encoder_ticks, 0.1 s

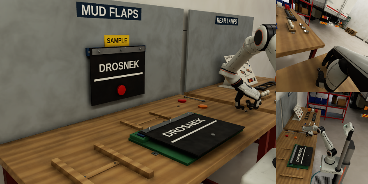R joints 43 44 78 -67 74 109, 467 -582 13, 11 -20 -97, -80 -59 3, 11, tips 25 44 155, 25 90 157, 9 62 105, -14 57 93, -31 55 85. Torso joints 508. Base. Camera -71 893 460, 68 -70 -23, -72 -70 1
2533,2547,2940,1283,2890,3284,11,25,44,155,25,90,157,9,62,105,-14,57,93,-31,55,85,508,0,0,2048

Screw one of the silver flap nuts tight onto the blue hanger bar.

2536,2553,2932,1283,2890,3281,11,25,43,155,24,90,158,9,62,106,-14,57,93,-30,55,84,508,0,0,2048
